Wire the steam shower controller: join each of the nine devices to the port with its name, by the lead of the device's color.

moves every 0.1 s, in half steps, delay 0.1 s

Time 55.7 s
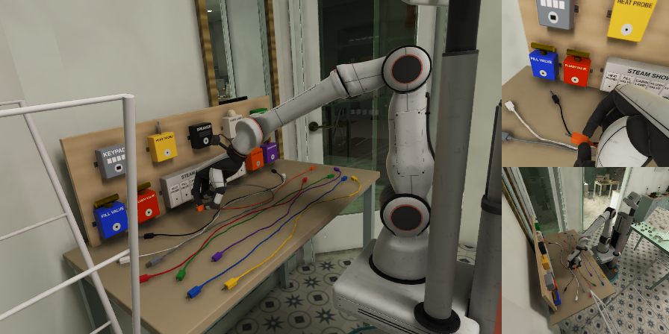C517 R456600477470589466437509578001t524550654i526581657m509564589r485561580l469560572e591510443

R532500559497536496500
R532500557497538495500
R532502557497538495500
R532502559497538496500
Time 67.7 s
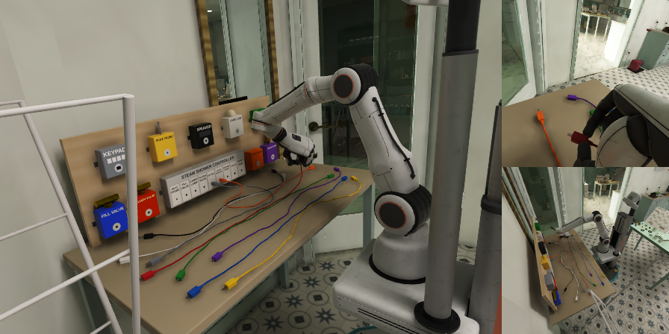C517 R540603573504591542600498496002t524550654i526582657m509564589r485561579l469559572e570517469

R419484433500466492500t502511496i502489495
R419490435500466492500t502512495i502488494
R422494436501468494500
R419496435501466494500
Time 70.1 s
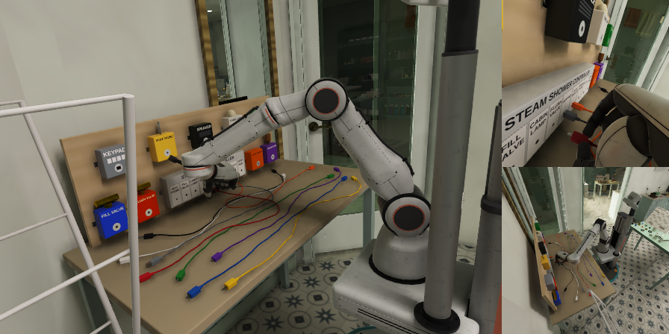C517 R457609532481588544557474578002t525550654i526582656m509564589r485561579l468560572e547524453

Rl501500500
R504498501
hold
hold
hold
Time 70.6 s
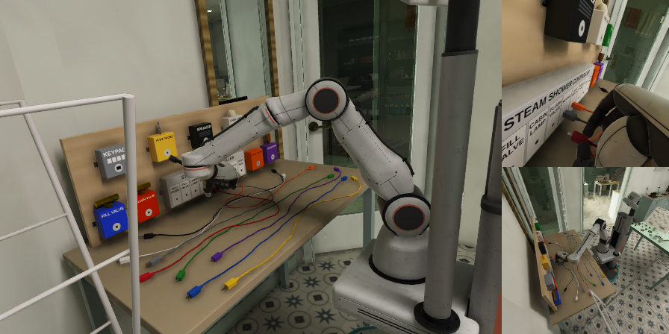C517 R457609532481588544557474578002t525550654i526582656m509564589r486561579l469560572e547524453

R494496509500504502500
R483496518501506504500
R479500518503504504500
R483498516503504504500t501506498i501493497
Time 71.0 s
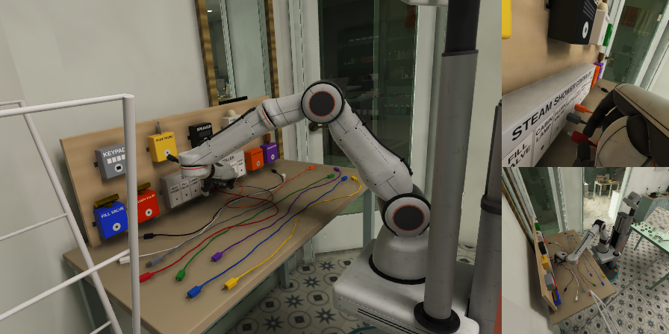C517 R454609535481587545560474576002t525550654i526582656m509564589r486561579l469560572e543526455

R486498513503504504500t501505498i501494497
R488496513
R490498510
R492496510
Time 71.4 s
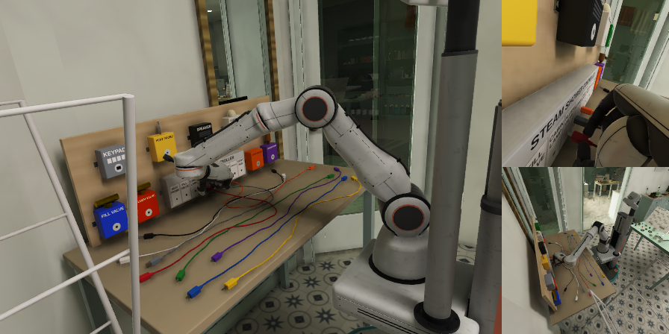C517 R450609538480587546562474574002t525550654i526582656m509564589r486561579l469560572e540528456

hold
R499498504
Rt502507498i501492497
Rt502509497i501491496
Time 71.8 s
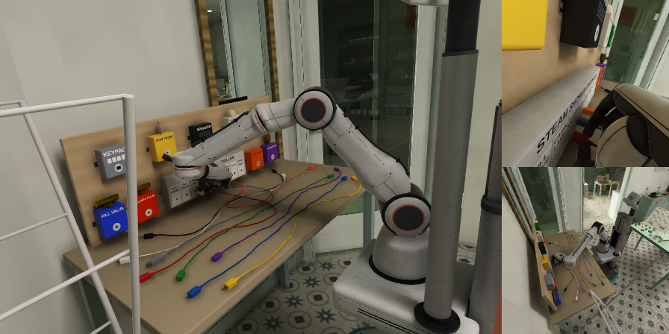C517 R450609538480586546562474574002t525550654i526582656m509564589r486561579l469560572e540529456

Rt502512495i502488494l501500501
R495498505t503518492i503483490m500500501
R489498508t504519491i504481489
R488498511t504520491
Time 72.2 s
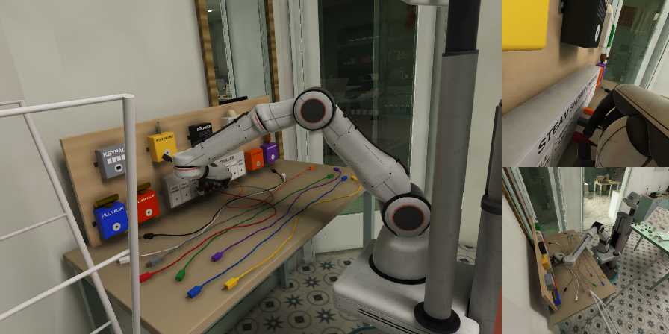C517 R449609539480586546562475574001t524550654i526582656m509564590r486562580l469560572e539530457

R486498513m500500499
hold
hold
R491500506t504519490
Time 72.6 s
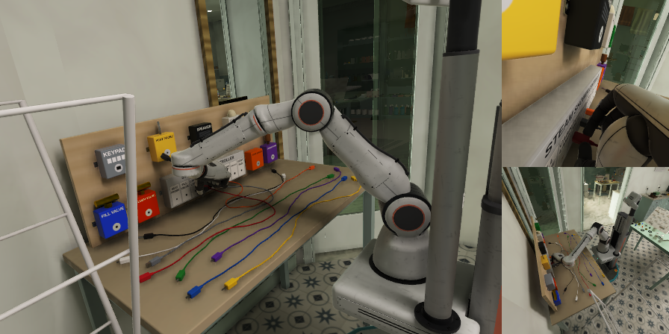C517 R448609540480586546562475574001t523551654i526582656m509564589r486562580l469560572e538530457

hold
R493500506t503515493i503485492
R497498505t501505498i501494498
R500498502t500499500i500501500l500500501
Rt500498500l500500501
Rt500498500i500502500l501500500
